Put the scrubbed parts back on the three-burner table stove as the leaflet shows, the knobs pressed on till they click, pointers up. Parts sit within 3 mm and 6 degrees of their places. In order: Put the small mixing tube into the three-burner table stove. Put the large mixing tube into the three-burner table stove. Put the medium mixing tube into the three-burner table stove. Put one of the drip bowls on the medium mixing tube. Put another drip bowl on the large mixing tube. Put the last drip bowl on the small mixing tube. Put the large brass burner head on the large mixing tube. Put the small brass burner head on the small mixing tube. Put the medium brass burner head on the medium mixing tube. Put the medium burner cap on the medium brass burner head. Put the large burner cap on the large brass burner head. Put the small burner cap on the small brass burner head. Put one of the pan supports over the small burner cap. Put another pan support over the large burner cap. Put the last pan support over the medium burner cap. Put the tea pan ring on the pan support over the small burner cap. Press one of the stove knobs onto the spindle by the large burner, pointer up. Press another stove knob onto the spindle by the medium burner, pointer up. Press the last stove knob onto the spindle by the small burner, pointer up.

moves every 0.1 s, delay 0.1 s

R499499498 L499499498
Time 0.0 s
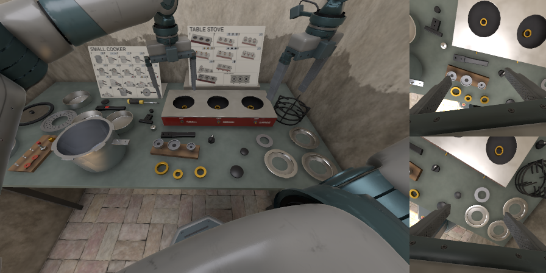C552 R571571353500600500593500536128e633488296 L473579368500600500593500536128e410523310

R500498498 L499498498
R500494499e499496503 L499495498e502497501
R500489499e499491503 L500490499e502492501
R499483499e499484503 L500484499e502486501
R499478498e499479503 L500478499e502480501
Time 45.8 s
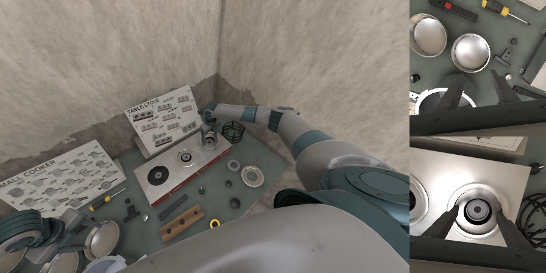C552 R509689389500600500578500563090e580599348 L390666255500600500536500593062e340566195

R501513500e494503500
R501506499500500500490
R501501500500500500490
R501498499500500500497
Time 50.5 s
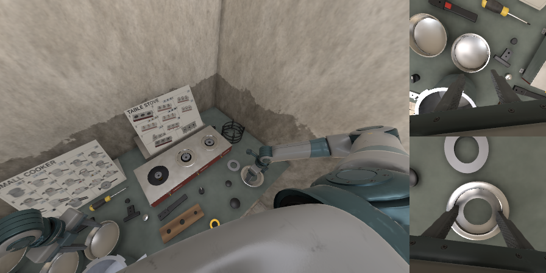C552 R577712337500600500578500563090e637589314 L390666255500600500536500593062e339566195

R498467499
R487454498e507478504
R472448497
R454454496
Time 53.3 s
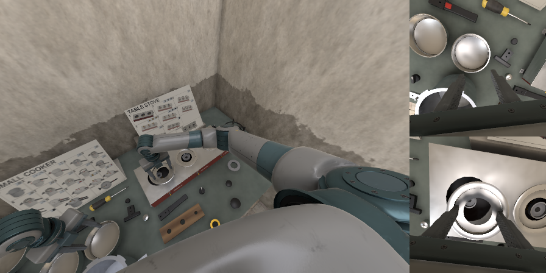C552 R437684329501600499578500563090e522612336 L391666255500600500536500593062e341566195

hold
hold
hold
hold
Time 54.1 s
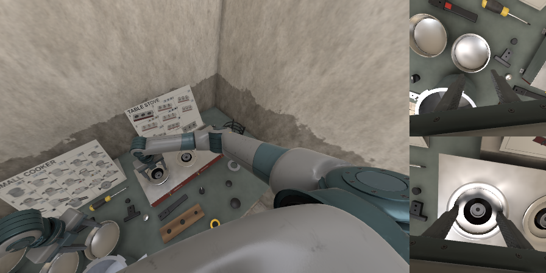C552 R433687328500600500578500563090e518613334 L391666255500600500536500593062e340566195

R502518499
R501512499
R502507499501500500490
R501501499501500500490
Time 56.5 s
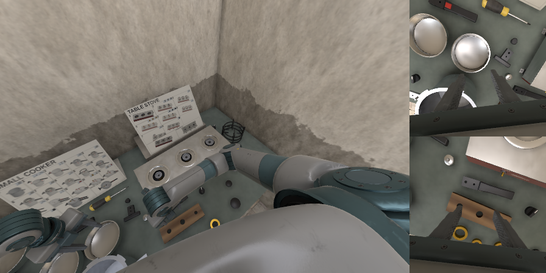C552 R466686272500600501565500576074e532631323 L391666255500600500536500593062e340566195

R532518437499494500500e502523469
R530522439500494500500
R528527443500495500500
R522531457
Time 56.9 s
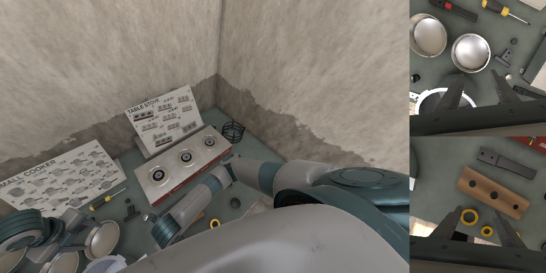C552 R475693253500600501560499580074e534639313 L391666255500600500536500593062e340566196

R515532472
R508524486
R504514494499499500500
hold
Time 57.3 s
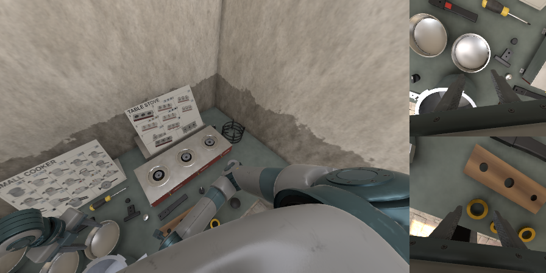C552 R478701246500600501559500581074e536642308 L390666256500600500536500593062e340566196

hold
hold
hold
R502510499
R503520498e504502498
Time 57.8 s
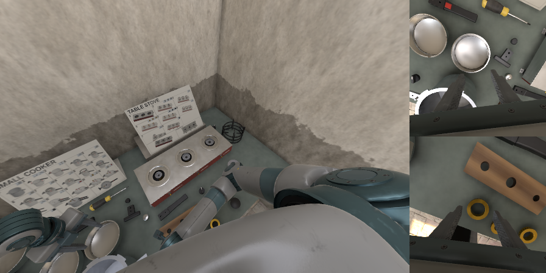C552 R478702246500600500559500581074e537643307 L390666255500600500536500593062e340566196

R504526499e505502497
R503525499e504502498
R502518500
R501512500
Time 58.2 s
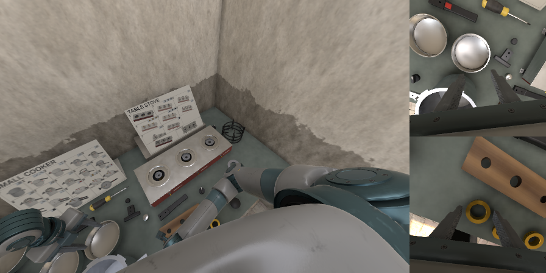C552 R479710246500600500559500581074e538643307 L390666255500600500536500593062e340566196

hold
hold
hold
hold
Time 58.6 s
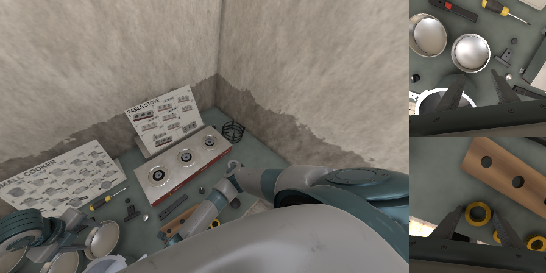C552 R479711246500600500559500581074e539644307 L390666255500600500536500593062e340566196

R501499499500500500460
R501499499500500500460
R501499499500500500460
R501499499500500500490
R501499500500500500490
R501499500500500500490
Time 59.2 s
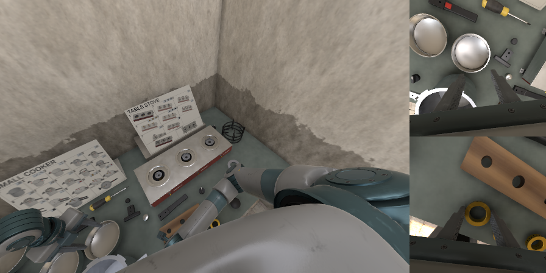C552 R479711246500600500559500581059e538644306 L390666255500600500536500593062e340566196

hold
R501498500
R501490500
R501475500
R503460507 L508499503500500500494
R505448519e497486522 L520500510e499511523
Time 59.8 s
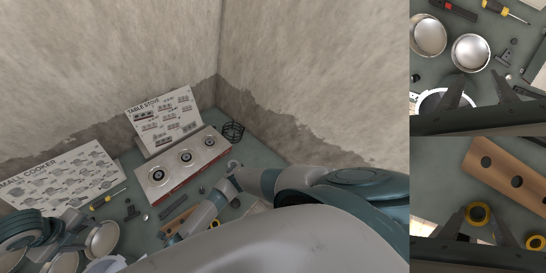C552 R479707246500600500559500581059e538643307 L390666255500600500536500593062e340567196

R509450537e505479535 L535502519e500522543
R513461554e517474544 L549504527
R516473566e529470549 L559506532
R518482573e537466550 L564508535
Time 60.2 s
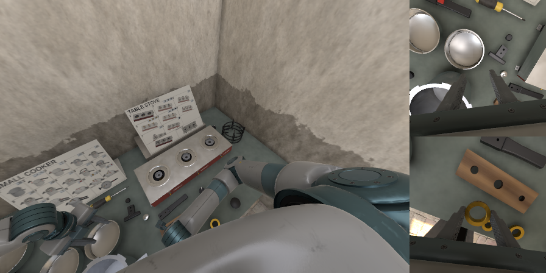C551 R481693258500600500559500581059e542636320 L401667262500600500536500593056e341575212

R518485574e541463548 L565510535
R518487574e543461544 L566512534
R517487575e544460540 L566514531
R517488575e544459537 L568515528
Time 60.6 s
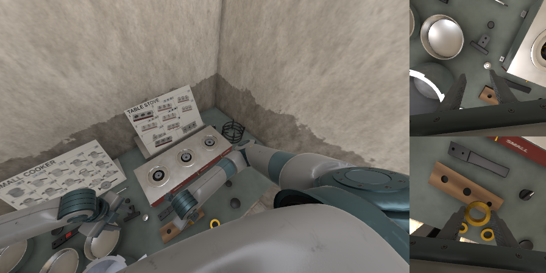C552 R486689280500600499559500581059e555624333 L420671272500600500536500593056e348590236

R517488576e543459533 L570516522
R518488576e542459529 L572517515
R518488576e541459524 L572518505
R518488576e538461520 L572518495
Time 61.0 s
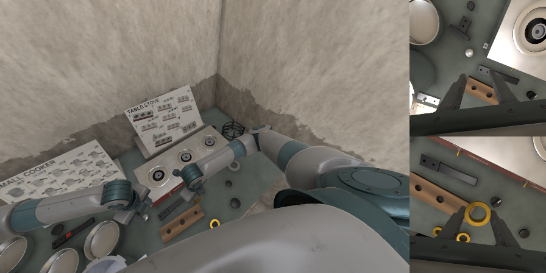C552 R491685304500600499559500581059e568612343 L441676279500600500536500593056e363605256

R517489575e535463517 L570518485
R517491575e532466514 L568519476
R517492576e528469511 L565519468
R517493576e524471509 L563519463
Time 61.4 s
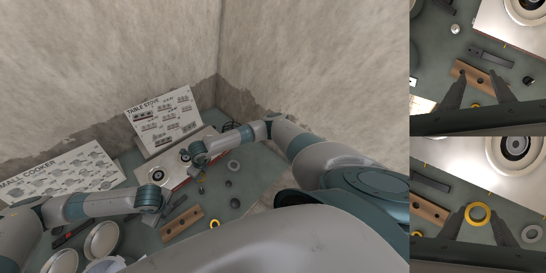C552 R496683328500600499559500581059e578601347 L462682275500600500536500593056e381620264

R517494577e519474508 L561518459
R517496576502500500500e515477507 L559518457
R517497576 L558520457
R517497576 L556524458
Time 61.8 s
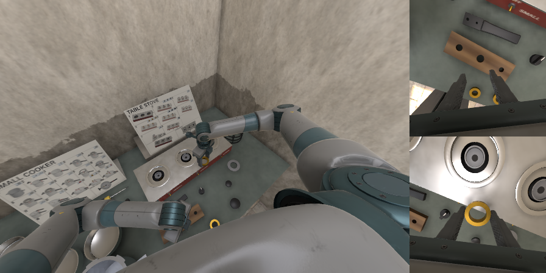C552 R501682352500600499559500581059e583593350 L481689263500600500536500593056e400633264

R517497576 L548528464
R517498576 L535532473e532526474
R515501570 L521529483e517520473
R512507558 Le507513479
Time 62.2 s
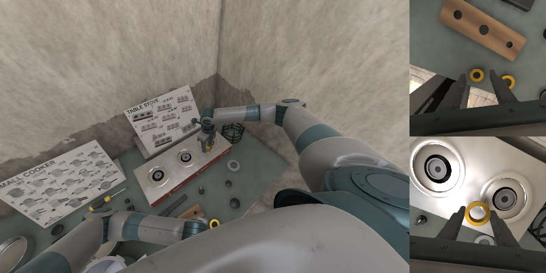C552 R505682373500600500558500581059e583590351 L495696254500600500536500593056e411641259

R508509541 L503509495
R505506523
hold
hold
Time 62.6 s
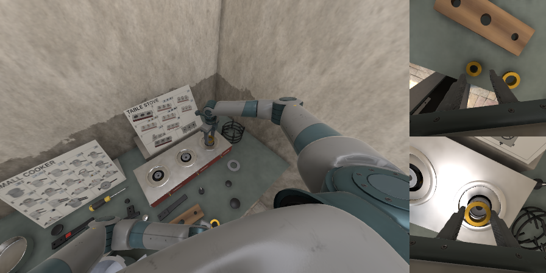C552 R508684388500600500559500581059e581590352 L497701252500600500536500593056e414644254

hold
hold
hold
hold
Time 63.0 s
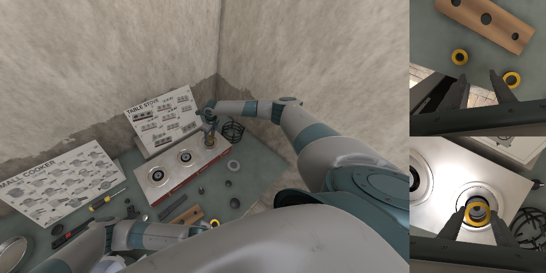C552 R508684389500600501559499581059e580590352 L497701252500600500536500593056e413644254

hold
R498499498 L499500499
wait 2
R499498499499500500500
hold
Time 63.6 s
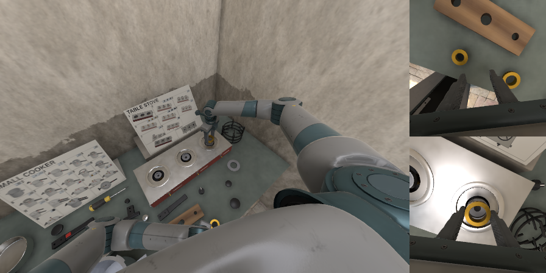C552 R508684389500600501559499581059e580590352 L497701252500600500536500593056e413644254

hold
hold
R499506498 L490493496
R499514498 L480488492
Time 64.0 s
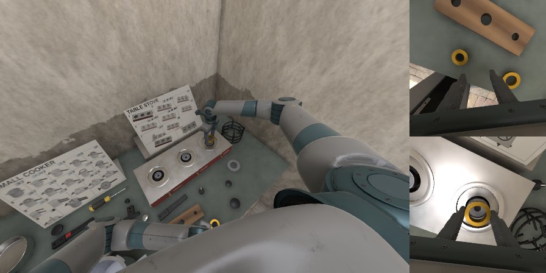C552 R508684389500600500559500581059e580590352 L497701252500600500536500593056e413644253

R499519498 L466492487e465490491
R499517498501500500500 L457501484e456491478
R499511498 L462515486e460495469
R499505498501500500514 L474525490e472500468
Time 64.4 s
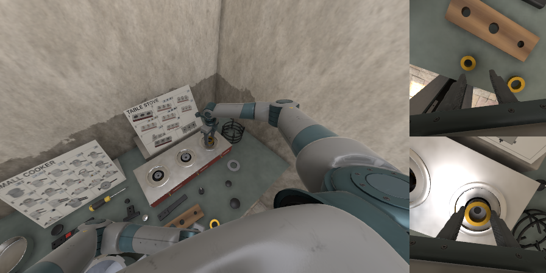C552 R508690389500600500559500581059e578593351 L487700248500600500536500593056e402642248

L487530494e486504469
L495529497e494506471
L498522498e498505478
R501499499 L499513500
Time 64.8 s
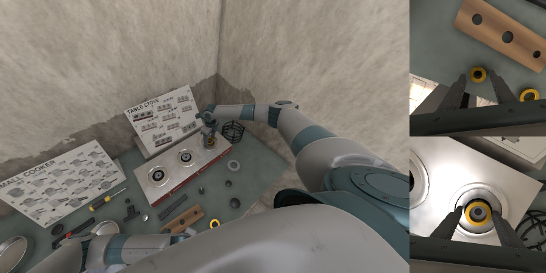C552 R508691389500600500559500581073e578593351 L483708247500600500536500593056e399644239

R500493499
R500486498 L500502499500500500460
R500474490 L500501499500500500460
R500466478500501500500e515483503 L500500499500500500460
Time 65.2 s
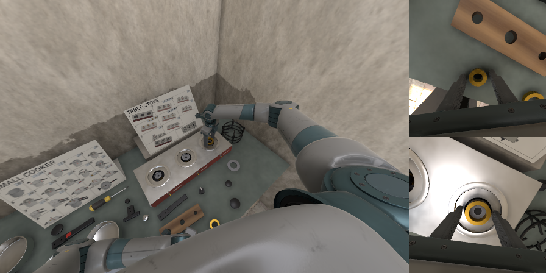C552 R508689389500600500559500581073e580592351 L483711247500600500536500593040e399644237

R499469460 L500500499500500500490
R500478444500502500492 L500500499500500500490
R499489432499503500500 L500499499500500500490
R500496427499505500500 L500496499
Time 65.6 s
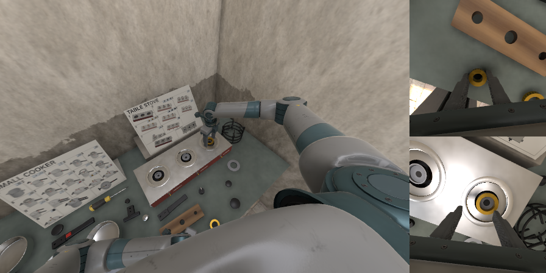C552 R508681377500600501560499580065e586589351 L483711247500600500536500593040e399644237

R499500425499505500500 L500483499
R500503424499505500500e510513491 L499467501
R499504424499505500500 L495451509e498495516
R500505424499505500500 L489444519e495490525
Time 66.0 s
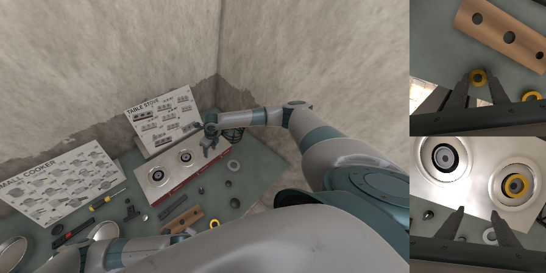C552 R508680357500600501563499577065e590592348 L483707247500600500536500593040e399644238

R499505424499505500500 L480450536e486482532
R499506425499505500500 L473461549e478475534
R499507425500505500500 L467472559e471470534
R499508425500506500500 L464478564e468466531
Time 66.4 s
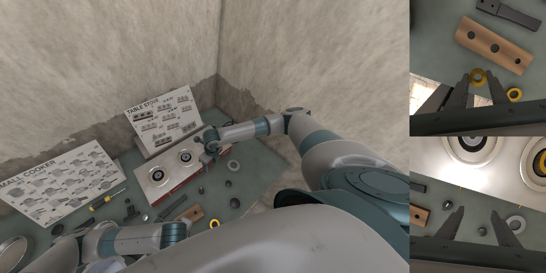C552 R508683331500600501568500573065e590600345 L477691258500600499536500593040e393638249

R500509424500506500500 L462482565e466464527
R501510424499505500500 L461483565501500500500e467463524
R503511425499505500500 L459485564e468464521
R505512426500505500500 L459487564e470465518
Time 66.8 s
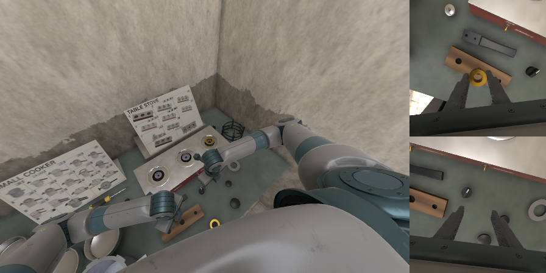C552 R508685311500600501572499569065e587608340 L466686276500600499536501593040e385630255

R507513427500505500500 L458489565e473466516
R509515427500505500500 L457491565e477468515
R510519429500504500500 L457494565e481471514
R510524433500504501500 L457496565e485473514
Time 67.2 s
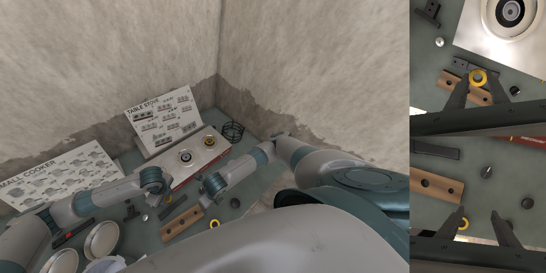C552 R511690286500600501576499565065e582625329 L452682299500600499536500593040e375617261

R508529448 L457497565e489475515
R506531465 L458499563e493478516
R503524481 L464504555e497485514
L472509544e501491511
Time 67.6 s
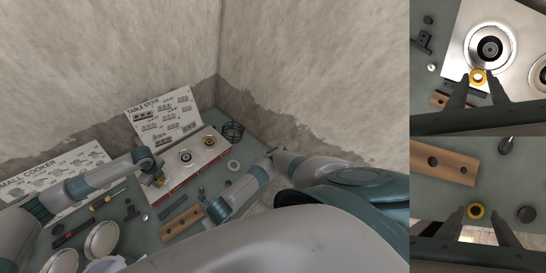C552 R514699271500600501578500563065e582633319 L438682319500600499536501593040e373610266

L482508528
hold
hold
hold
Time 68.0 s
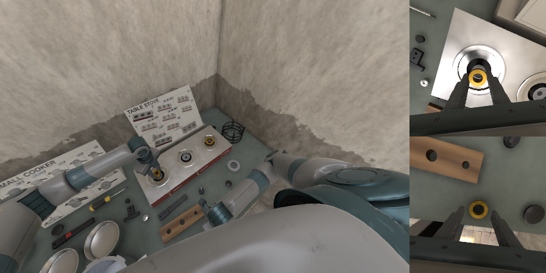C552 R514702269500600501578500563065e582633318 L432685328500600500536500593040e373609267

hold
hold
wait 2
R501500500 L501499499
L502499499
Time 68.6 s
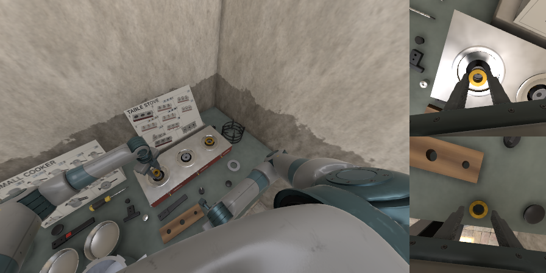C552 R514702269500600501578500563065e582633318 L432685328500600500536500593040e373609267

hold
hold
hold
R502510499 L501507499
R503519499499500499500 L501514499
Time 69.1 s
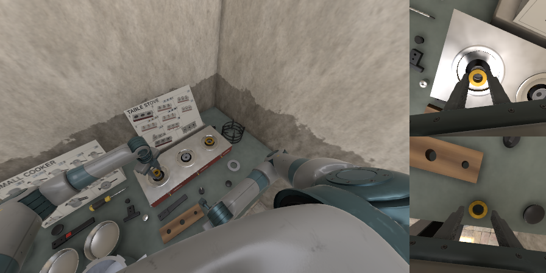C552 R514702269499600501578500563065e583633318 L432685328500600500536500593040e373609267

R503525499 L501518499
R502524499 L500517500
R501518499 L500511500
R501511499 L500506499500500500514
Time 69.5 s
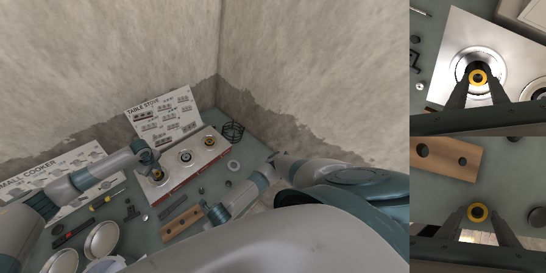C552 R515710269501600500578500563065e584634317 L432691328500600500536500593040e375611267

R500505499
hold
hold
R500500499
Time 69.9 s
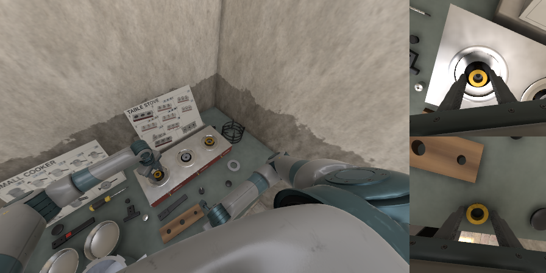C552 R515711269501600500578500563065e584634316 L432691328500600500536500593054e375612267

R500500499500500500460
R500500499500500500460
R500499499500500500460
R500499499501500500490
R500499499501500500490 L501496499
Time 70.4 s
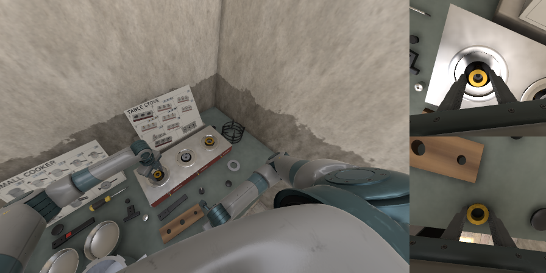C552 R515711269501600500578500563050e584634316 L432691328500600500536500593054e375612267

R500499499500500500490 L500490499
L496480497
R501498500 L488469493
R501490500 L475467486500501500500e473480486
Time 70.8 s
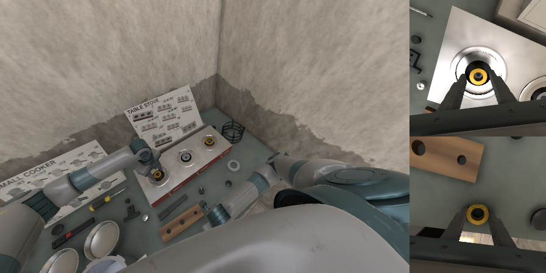C552 R514711269501600500578500563050e584634316 L431686327500600500536500593054e373610266

R500477499 L458475476500502500500e464477473
R498462503 L445487469500505500508
R495448509e491489519 L437496464500507500500
R490447522e488483527 L434502463500508500500
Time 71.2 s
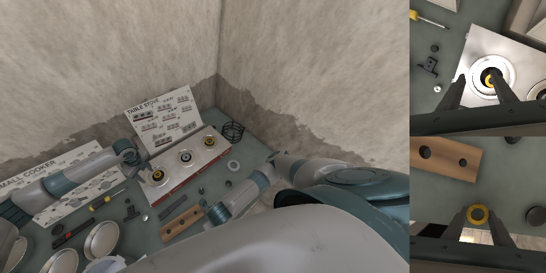C552 R514704270500600499578500563050e584634317 L419681321500600500539500592062e364604260

R483455538e486477534 L434505463500509500500
R477467551e486472536 L433507463500509500500
R473476560e488469536 L434508463500509500500
R471481563e488469534 L434508463500509500500
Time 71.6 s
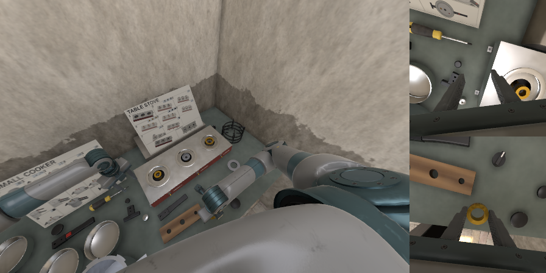C552 R509691282501600500578500563050e580628326 L399682310500600500547499588062e353598243

R470483564e488469532 L434508462500509500500
R469484565501500501500e488470530 L434508462500510500500
R469485565e487471527 L434508463500510500500
R469487565e485473524 L434508463500510501500
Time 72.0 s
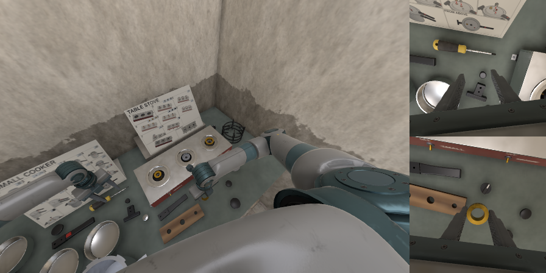C552 R498685304501600500578500563050e575616339 L376686297501600500557499582062e345588223

R469489565e484475522 L434508463500509501500
R468490566 L434508463500509501500
R468492566 L434507463500509500500
R469494566 L434507463500509500500
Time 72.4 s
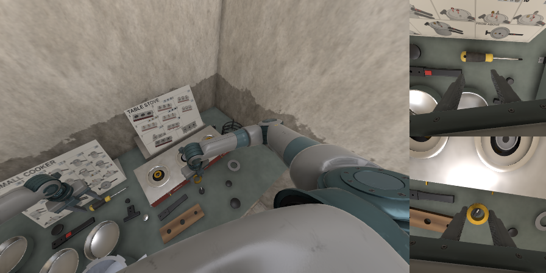C552 R488682324501600500578500563050e570609345 L355689285501600500565499576062e342581211

R469496566 L434507463500509501500
R469498566 L434507463500509501500
R469499566e469484511 L434507463500510501500
R472502559 L435510463500509501500
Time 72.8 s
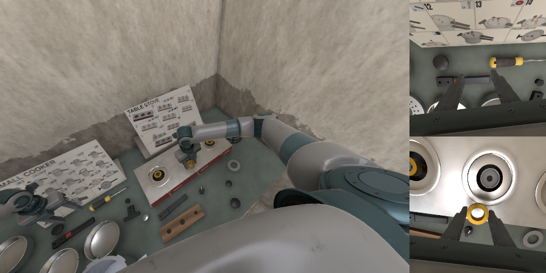C552 R478682345501600499578500563050e562604348 L335691274501600500573499569062e341577203

R477506550 L436515464500507501500
R484509535 L445521469500505501500
L460528477
L477526486
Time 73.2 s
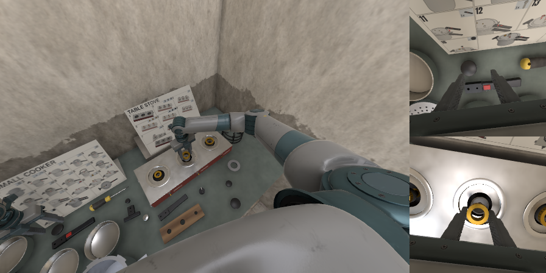C552 R471685358501600500578500563050e555602350 L317698264501600500577499564062e342578201

L489518492500501501500
hold
hold
hold
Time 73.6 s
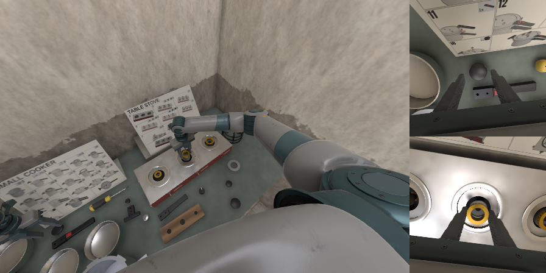C552 R471685359500600500578500563050e555602350 L314703262500600500578500563062e343581202

R501499500
hold
hold
L502498500
R502498499
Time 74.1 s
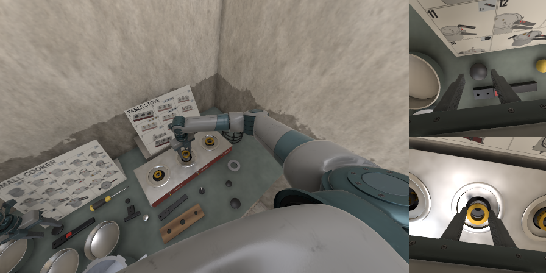C552 R471685359500600500578500563050e555602349 L314703262500600500578500563062e343581202

L502497500
L502498500
L502498500
hold
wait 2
